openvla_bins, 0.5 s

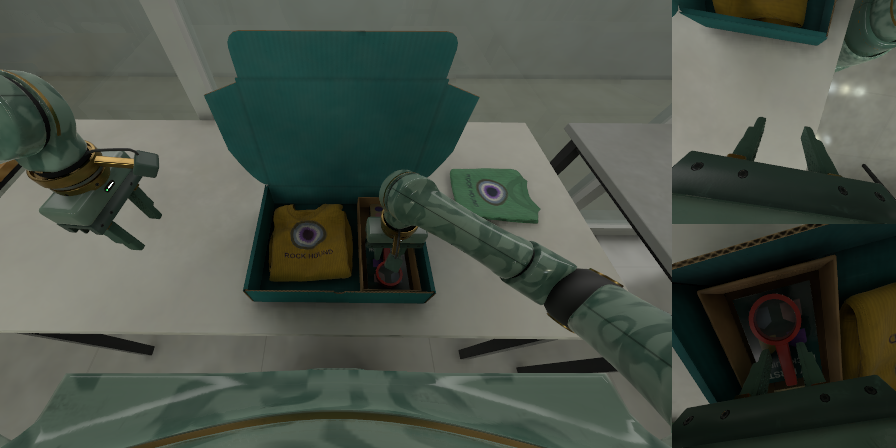R 118 69 589, 1 54 84, -100 0 1, 35. L -319 6 425, 0 54 84, -10 84 -54, 50. Base. Head 0 57. Camera 565, 0 -54 -84

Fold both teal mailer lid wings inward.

128 117 110 130 127 129 82 128 128 128 128 128 128 117 128 128 128 128 128
